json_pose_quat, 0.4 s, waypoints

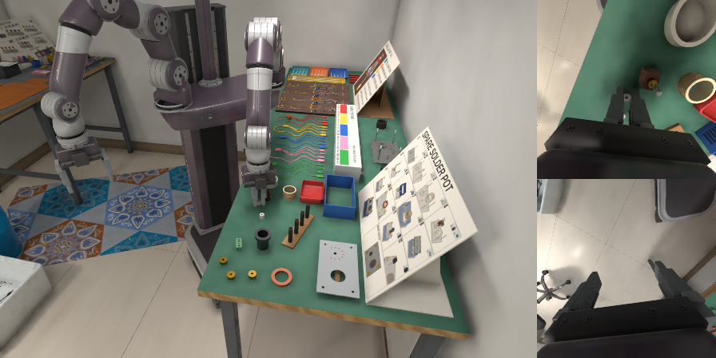R 239 -500 939, 0 0 -100, 0 100 0, 94. L 434 -69 827, 0 0 -100, 34 94 0, 14. Base. Camera 1131 -452 1482, -70 42 -58, 51 86 0
{"right": {"position": [0.239, -0.500, 0.939], "rotation": [0.001, 0.000, -1.000, -0.001], "gripper": 0.094}, "left": {"position": [0.434, -0.069, 0.827], "rotation": [0.001, -0.170, -0.985, 0.000], "gripper": 0.014}, "base": [0.000, 0.000, 0.000]}

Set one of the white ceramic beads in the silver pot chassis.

{"right": {"rotation": [0.001, 0.000, -1.000, 0.000]}, "left": {"position": [0.435, -0.051, 0.901], "rotation": [-0.001, -0.169, -0.986, -0.001], "gripper": 0.011}, "base": [0.000, 0.000, -0.001]}
